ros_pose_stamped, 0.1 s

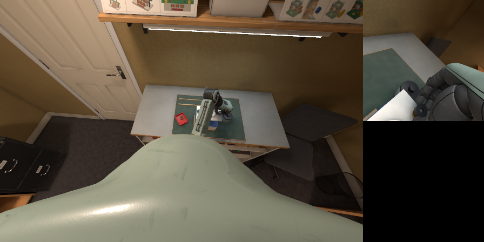R 574 -257 176, -1 0 -100, 19 -98 0, 22, tips 20 35 148, 31 76 150, 8 76 149, -13 52 68. Camera 94 3 915, 48 2 -88, 4 -100 0
pose: {position: {x: 0.5741, y: -0.2573, z: 0.1763}, orientation: {x: -0.995, y: -0.097, z: 0.003, w: 0.000}}
gripper: {position: 0.0220}
thumb: {thumb_x: 0.0203, thumb_y: 0.0352, thumb_z: 0.1483}
index: {index_x: 0.0310, index_y: 0.0764, index_z: 0.1498}
middle: {middle_x: 0.0084, middle_y: 0.0762, middle_z: 0.1495}
ring: {ring_x: -0.0134, ring_y: 0.0519, ring_z: 0.0675}

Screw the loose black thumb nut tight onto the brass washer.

pose: {position: {x: 0.5741, y: -0.2574, z: 0.1762}, orientation: {x: -0.965, y: -0.264, z: 0.003, w: 0.000}}
gripper: {position: 0.0212}
thumb: {thumb_x: 0.0202, thumb_y: 0.0358, thumb_z: 0.1482}
index: {index_x: 0.0308, index_y: 0.0759, index_z: 0.1491}
middle: {middle_x: 0.0085, middle_y: 0.0765, middle_z: 0.1495}
ring: {ring_x: -0.0134, ring_y: 0.0520, ring_z: 0.0675}
